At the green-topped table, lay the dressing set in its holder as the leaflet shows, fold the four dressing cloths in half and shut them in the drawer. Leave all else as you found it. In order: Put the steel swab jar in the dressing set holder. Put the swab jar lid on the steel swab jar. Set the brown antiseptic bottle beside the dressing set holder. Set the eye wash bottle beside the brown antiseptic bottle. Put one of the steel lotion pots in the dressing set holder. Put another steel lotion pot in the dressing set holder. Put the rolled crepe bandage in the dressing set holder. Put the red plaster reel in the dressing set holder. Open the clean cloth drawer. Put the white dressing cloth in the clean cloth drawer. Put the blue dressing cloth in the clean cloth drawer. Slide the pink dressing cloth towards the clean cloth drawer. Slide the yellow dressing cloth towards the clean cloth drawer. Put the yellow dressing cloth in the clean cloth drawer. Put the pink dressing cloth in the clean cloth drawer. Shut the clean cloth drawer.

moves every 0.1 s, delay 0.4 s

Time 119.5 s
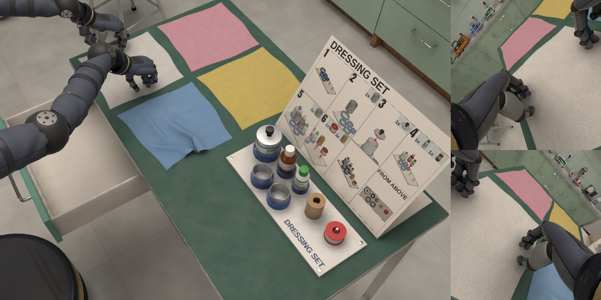C555 R438764498502600501576498565018t515523625i524555626m506556626r490540566l478539560e405701403 L412765538502600501410502456023t515478624i521440626m504439625r488442622l472440609e315698506

Rt500507500 Li500506499m500505500r500505500
Rt500503501i501501501m501497501 Li500506499m500505500
Rt500504501 Lm500505500
Rt500506500m500499500 Lt501491499i500503499m500502499
Rt500507500r501500500 Lt502478496i499508497m500505497
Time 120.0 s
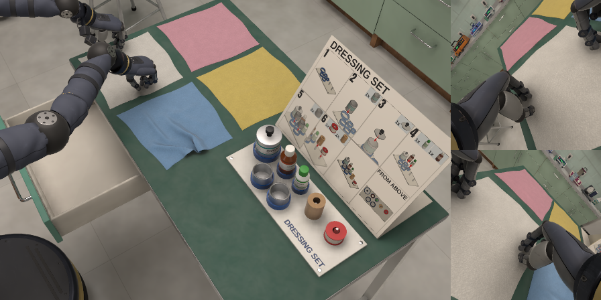C555 R438765498502600501576498565001t515531623i523545623m506549624r490540566l479539559e405701403 L412765538502600501410502456016t515478624i521447626m504447625r487450622l472448609e315698506

Rt500509499 Lt503468490i498513494m500508495
Rt501511497i499499499m499497498 Lt500496501i500498501m500503500
Rt502522492i497493497m499492495r500500497l500500498 Lt500500502
Rt504531486i495488495m498487492 Lt500499502
Rt504531485i495487494m498487492l500500497 Lt500496501
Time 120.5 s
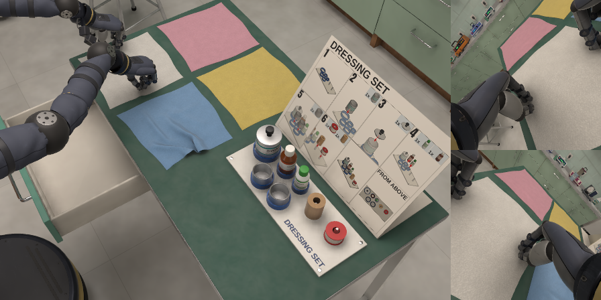C555 R438764498501600501576498565000t515533625i524547624m507546625r490540566l479539560e405701403 L412765538502600501410502456001t515470623i521456624m504451625r487453622l472451609e315698506

Rr500500497 Lt500495501
Rl501501498 Lt501494500
Rr500500497l501501498 Lt501493500
Rr500500497l501501498 Lt500491499
Rl500500498 Lt500490499
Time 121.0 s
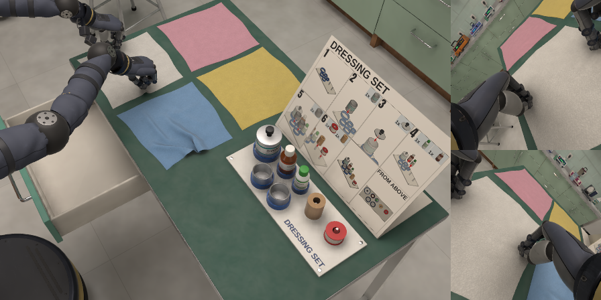C555 R438765498502600501576498565000t516540624i524544624m506544624r490540563l479539557e405701403 L412765538502600501410502456000t514464624i521453625m504454625r488453622l472451609e315698506

Rr500501497l500500498 Lt501487495i500505498m500502499
Rl500500498 Lt503475490i499512495m500506497
Rl500500498 Lt505463483i498518492m501509495
Rr499501498l500501498 Lt505463483
Lt505466484
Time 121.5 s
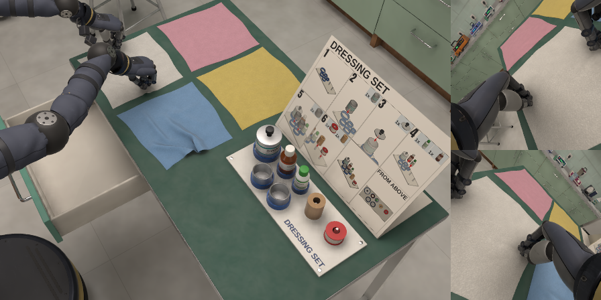C555 R438765498502600502576498565000t515541623i524545624m505544623r491540559l479540554e405701403 L412764538502600500410502456000t514462626i521452625m504453625r488453622l472451609e315698506

Rr499501499l500501499
Rr500502499
hold
hold
R500499500 L500500500
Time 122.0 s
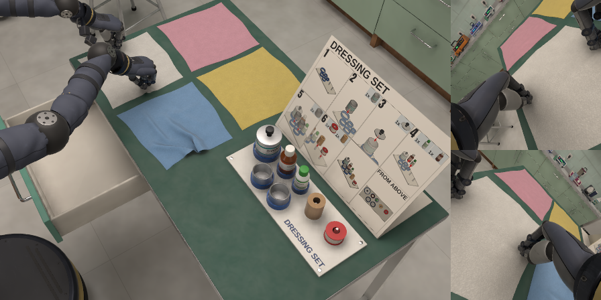C555 R438765498502600502576498565000t515541623i524545624m505544623r490542556l478541551e405701403 L412765538502600501410502455000t515456625i521451625m506454625r488453622l472451609e315698506

R500497500 L500498500
R501493500 L501494500
R500490500 L500490499
R499489499 L500488499i498519491e499491503
R499488500 L500488500
R500488500t502518492i497496497m500497496r500500501 L500488500
R501489500r500499501l500500501 L500489500t500500499i500499500m497496500r500496500l500496500
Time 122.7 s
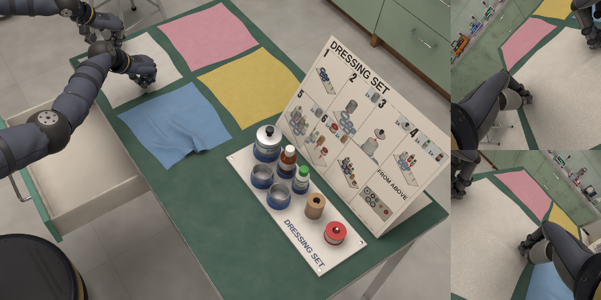C555 R438763498502600501576498565000t515541623i524545624m505544623r490543556l478542551e406701403 L412763538502600500410502456000t515456625i521451625m507454625r488453622l472451609e314697506

R500489500t502517493i497495497m500497497r499500500l500500501 L500489500
R500489500t502515493i498494497m499496497r499501498l500501498 L500490500m498497500l500497500
R500492499t501506497i499498499m499500500r500501498l500501498 L500492500t501492497i500505498m499500500
R500495499t501499500i500501501m499503502r500501498 L500495500t501492497
Rt500499500r500499501l501499502 L500498500t501497499i500502499m500499500
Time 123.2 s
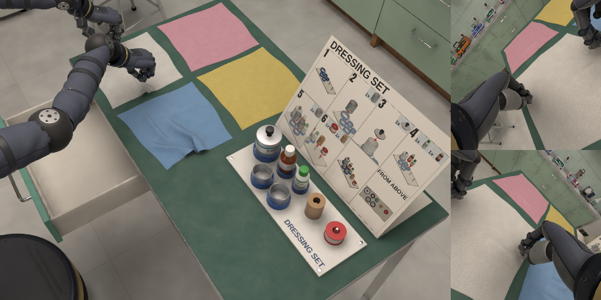C555 R438757498502600502576498565000t515542623i524548624m507546623r490543556l478542551e408698402 L412757538502600501410502456000t515457625i521449626m505452625r488452622l473449609e313694507

Rr500499503l501498503 L500499500t501498499
Ri500499499m500501500r500498504l501498504
Rr500499504
Rt501501500r500500502 Li500502500r500499500l500499500
Rt500489503i503512503m501513503r500500502l501500502 Lt500510502i501489503m499487503r499489503l497489502
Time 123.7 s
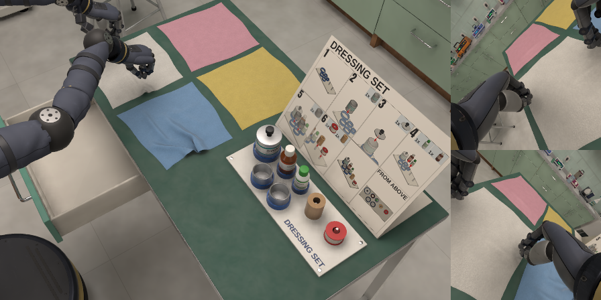C555 R438754498502600502576498565000t516540623i524550626m506549625r490543555l478542550e410696401 L412754538502600501410502456000t514457624i522449626m504450625r487449622l473447609e313692508

Rt500468504i503532504m501535504r500500503l501499504 L500501500t499535503i501467503m499466504r499467504l496473502
Rt500457501i501545501m500545501r500498506l500500503 Lt500548501i501455500m499455501r499454500l499456495
Rt500464499i499535499l500500503 Lt500542498i499464498m501466499r501464498
R500500500t500477497i497524496m499521497l500500502 Li498480497
Rt499490498i497510497m500510498 Lt501509498i498490498m501490498r501491498l502494497
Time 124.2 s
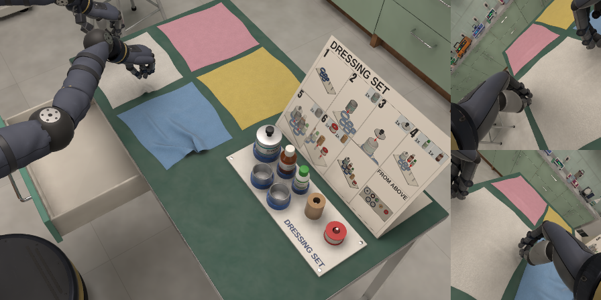C555 R438754498502600501576498565005t516535625i526556627m506556626r490542560l479540555e409696401 L412754538502600501410502456002t514461625i523443627m503444627r487443623l471441611e313692508

Rr500500501
Rl500499501
R500501500 L500501500
R500502500
R500503500 L500502499
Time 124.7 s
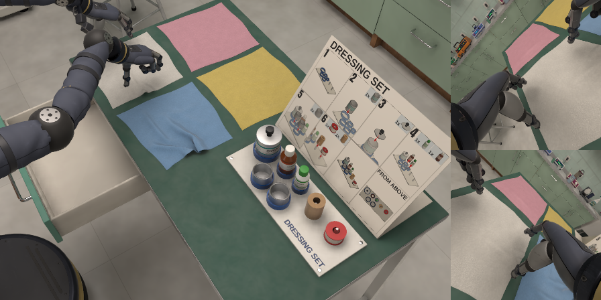C555 R438754498502600501576498565092t515492624i524598627m506600626r490540566l478540559e409696401 L412754538502600501410502456093t514508624i521400626m504401626r487400622l472401605e313692508

R500503500 L500503499
R500503500 L500503500
R500502500 L500502500
R500502500 L500502499
R500502500 L500503499
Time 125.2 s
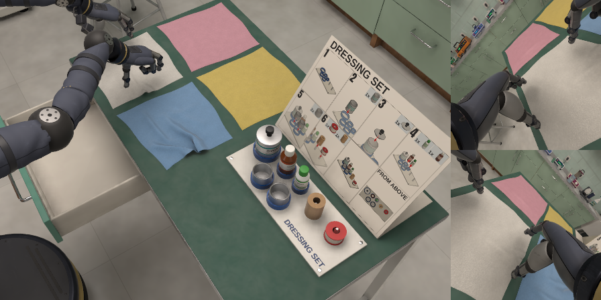C555 R438755498502600501576498565093t515492624i523597627m506602625r490540566l478539559e409696402 L412755538502600501410502456094t515508624i521400626m504398626r487398622l472401605e313693508

R500503500 L500503500
R500503500 L500502500
R500502500 L500502500
R500502500 L500503500
R500502500 L500503500
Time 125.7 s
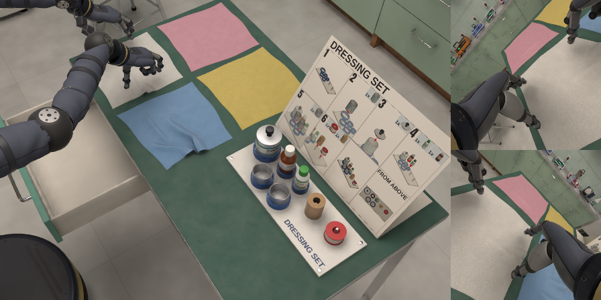C555 R438756499502600501576498565093t515492624i523597627m506602625r490540566l478539559e408697402 L412757538502600501410502456094t515508624i521400626m504398626r487398622l472401605e313693508

R500503500 L500502500
R500503500 L500502500
R500502500 L500502499
R500502500 L500502499
R500503500 L500502500
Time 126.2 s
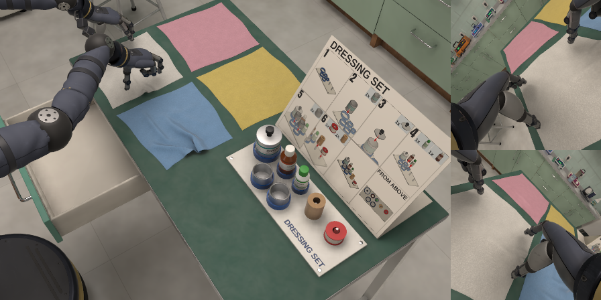C555 R438758499502600501576498565093t515492624i523597627m506602625r490540566l478539559e408698402 L412758538502600500410502456094t515508624i521400626m504398626r487398622l472401605e314694507

R500503500 L500503500
R500502500
R500502500 L500502500
R500503500 L500502500
R499503500 L500503499
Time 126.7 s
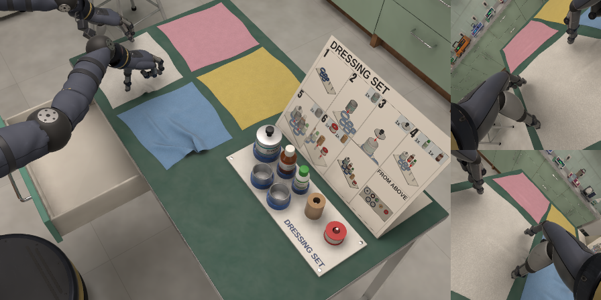C555 R438759499502600502576498565093t515492624i523597627m506602625r490540566l478539559e407698403 L412759538502600501410502456094t515508624i521400626m504398626r487398622l472401605e314695507

R500503500 L500503500
R500502501 L500503500
R500502500 L500502500
R500501500
L500501500
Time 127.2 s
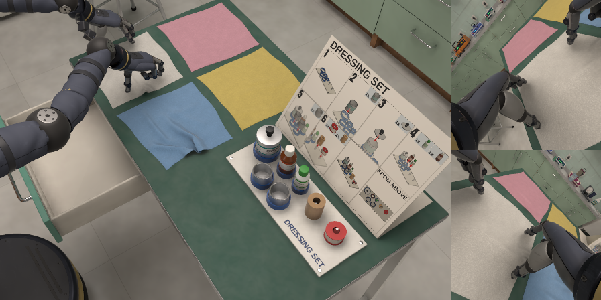C555 R438761499502600501576498565093t515492624i523597627m506602625r490540566l478539559e407699403 L412761538502600501410502456094t515508624i521400626m504398626r487398622l472401605e314696507

R500500500
hold
hold
hold
hold
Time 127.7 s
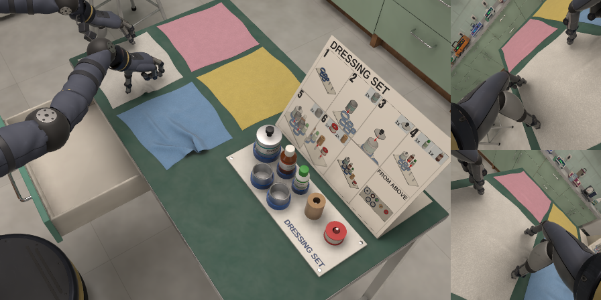C555 R438762499502600501576498565093t515492624i523597627m506602625r490540566l478539559e406699404 L412762538502600501410502456094t515508624i521400626m504398626r487398622l472401605e314696506

R500501500 L500501500
R500503500 L500503500
R500505500 L500505499
R500506499 L500505499
R500506500 L500505500
R500504500 L500504500
R499502500
hold
